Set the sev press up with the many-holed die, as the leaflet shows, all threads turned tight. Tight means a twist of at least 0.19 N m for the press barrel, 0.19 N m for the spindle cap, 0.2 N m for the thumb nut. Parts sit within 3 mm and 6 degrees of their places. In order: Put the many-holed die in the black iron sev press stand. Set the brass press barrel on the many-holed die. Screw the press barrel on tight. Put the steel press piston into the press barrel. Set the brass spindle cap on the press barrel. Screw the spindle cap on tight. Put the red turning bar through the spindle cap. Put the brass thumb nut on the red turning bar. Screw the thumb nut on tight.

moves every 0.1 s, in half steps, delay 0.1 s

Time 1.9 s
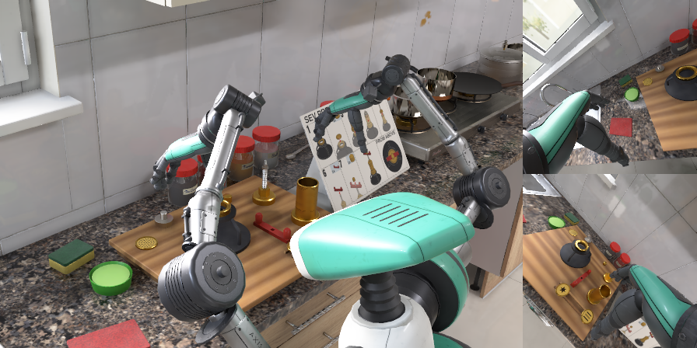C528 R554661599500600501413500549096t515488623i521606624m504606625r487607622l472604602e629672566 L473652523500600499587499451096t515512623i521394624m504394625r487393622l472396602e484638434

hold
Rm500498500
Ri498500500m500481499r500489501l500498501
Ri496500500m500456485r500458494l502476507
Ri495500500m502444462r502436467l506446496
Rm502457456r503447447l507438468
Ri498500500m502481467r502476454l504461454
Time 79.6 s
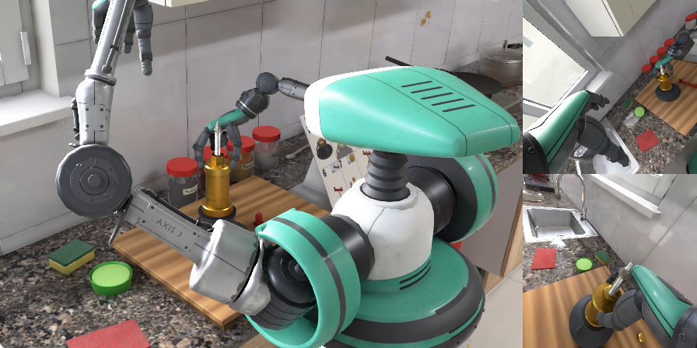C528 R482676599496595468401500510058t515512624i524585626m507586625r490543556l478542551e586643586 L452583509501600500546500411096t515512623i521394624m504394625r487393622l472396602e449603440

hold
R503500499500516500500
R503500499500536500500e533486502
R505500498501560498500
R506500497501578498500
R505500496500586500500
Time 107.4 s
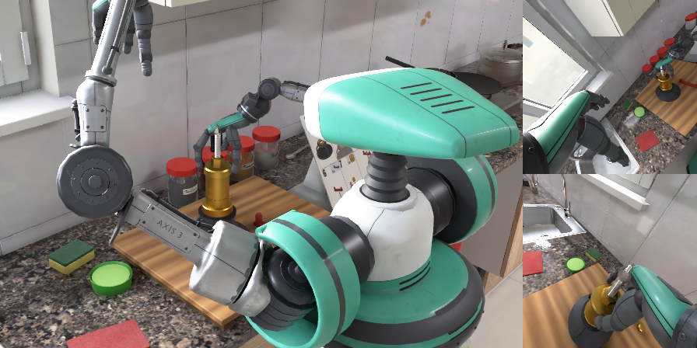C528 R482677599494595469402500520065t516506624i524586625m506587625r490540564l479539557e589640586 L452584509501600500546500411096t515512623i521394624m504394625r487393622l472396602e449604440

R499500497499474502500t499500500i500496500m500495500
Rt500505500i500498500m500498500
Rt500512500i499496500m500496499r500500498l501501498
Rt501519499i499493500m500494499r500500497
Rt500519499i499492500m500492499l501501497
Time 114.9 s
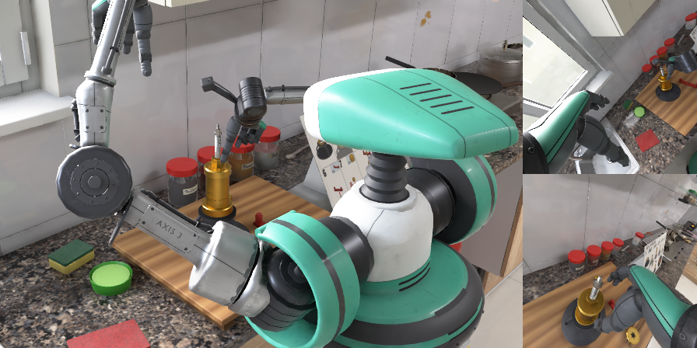C528 R490666597469595508524500597074t515502624i524591626m507591626r490540566l478539560e582627584 L452584509501600500546500411096t515512623i521394624m504394625r487393622l472396602e449604440

R534528514499454490500t500511500i500490500m500488500
R540548519499444488500t500511500i500489500m500488500e580518503
R541564525503436486500t500509500i500489500m500494500
R537574529503432486500t500502500i500494500m500495500
R531580531505430487500t500502500i500496500
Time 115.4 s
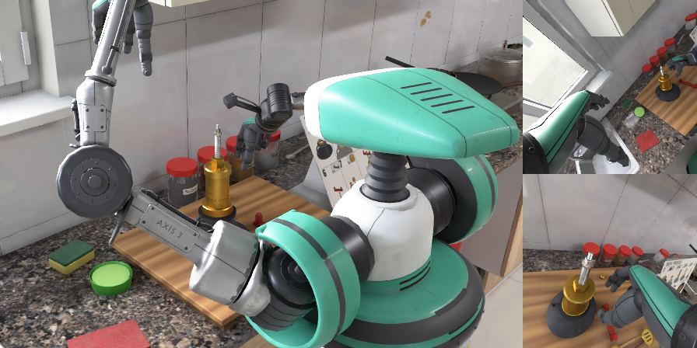C528 R498675601479598496480500598040t515519624i524575626m507573626r490540566l478539560e599632585 L452583509501600500546500411096t515512623i521394624m504394625r487393622l472396602e449604440

R525580534507430488500t500502499i500497499m500496499
R522580535508432489500t501512498i499493499m499493498r500500498l501500498
R518580535510432490500t500501500i500499500m500499500r500500501l501500500
R516576534511434492500i500502500m500502500r500500501
R513570527510440494500t499495501l500500501e500512500
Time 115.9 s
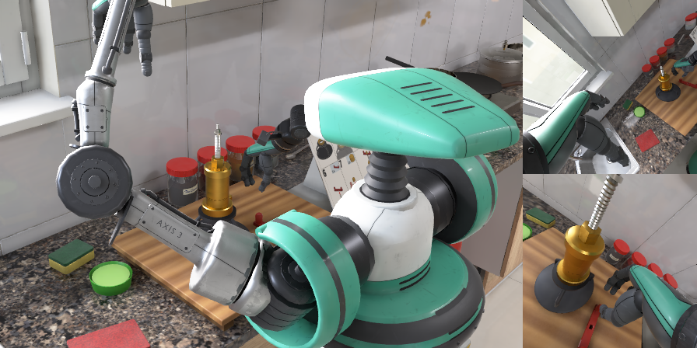C528 R506697609495600494425500566026t516527623i523568625m506567625r490540565l479539559e610640583 L452584509501600500546500411096t515512623i521394624m504394625r487393622l472396602e449604440

R511562522509450496500i500502500
R506548515507466499500
R503538506503480499500
R503520504
R502506501502498501500
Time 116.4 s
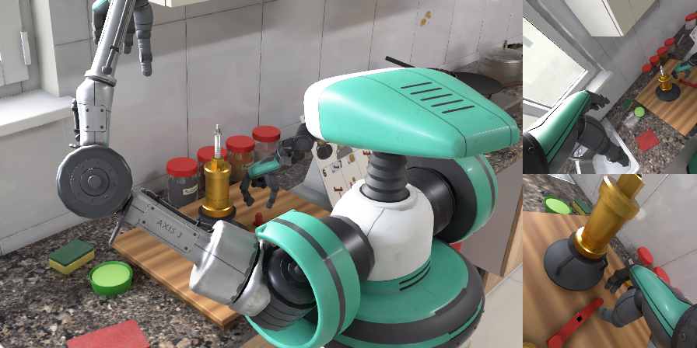C528 R508712615500600500405500531034t515522624i524571625m506571625r490540566l479539560e609643584 L452584509501600500546500411096t515512623i521394624m504394625r487393622l472396602e449604440

hold
R501500498500500500500
hold
R500500500
R499508502
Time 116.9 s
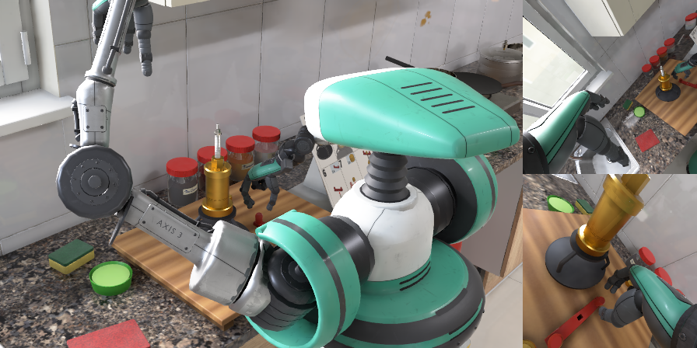C528 R508713615500600500405500530034t515522624i524571625m506571625r490540566l479539560e609644583 L452584509501600500546500411096t515512623i521394624m504394625r487393622l472396602e449604440

R501518503
R502528501
R500534500
R500532500
R500522500t500503500i500497500m500498500
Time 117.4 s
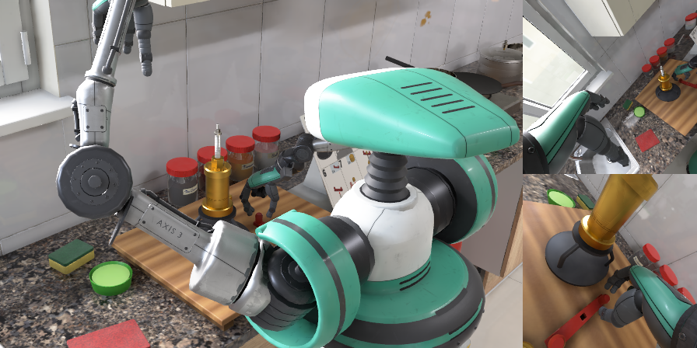C528 R508719615500600500405500530034t515522624i524571625m506571625r490540566l479539560e608645584 L452584509501600500546500411096t515512623i521394624m504394625r487393622l472396602e449604440

Rt500506500i500495500m500496500
R500502500i500495500m500496500
Rt500505500i500495500m500496500
Rt500504500i500495500m500495500
Rt500504500i500495500
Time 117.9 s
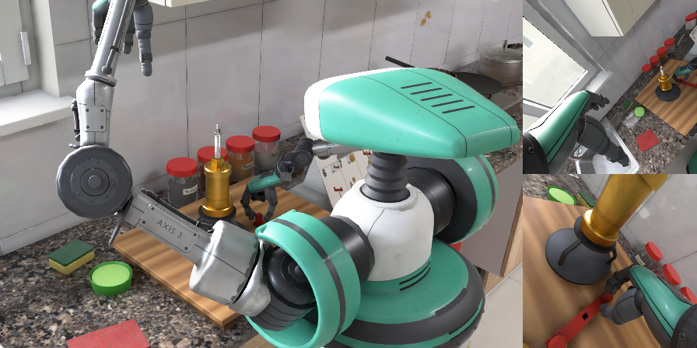C528 R508722615500600500405500530023t515528624i524565625m506566625r490540566l479539560e607646584 L452584509501600500546500411096t515512623i521394624m504394625r487393622l472396602e449604440

Rt500504500i500495500m500495500
Rt500504500i500495500m500495500
Rt500504500i500495500m500498500
Rt500499500i500494500m500501500
Rt500504499i500498499m500498499
